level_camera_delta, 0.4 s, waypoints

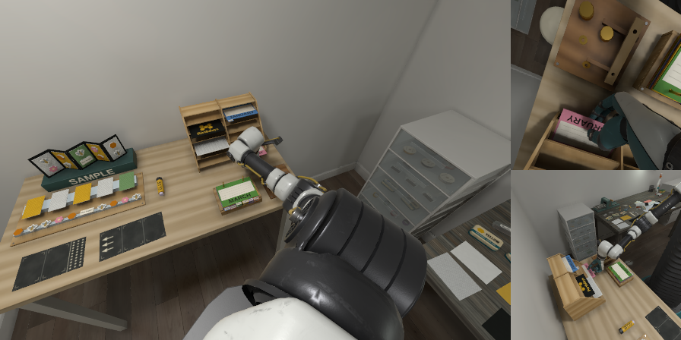R -16 674 690, -13 52 85, 8 86 -51, 12, tips 15 34 124, 23 61 125, 6 61 125, -10 40 66, -22 40 59. Base. Head -55 48. Camera 710, 0 74 67, 100 0 0

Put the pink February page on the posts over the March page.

R501500499500500500501t500500500i500500500m500500500r500500500l500500500 B500500500
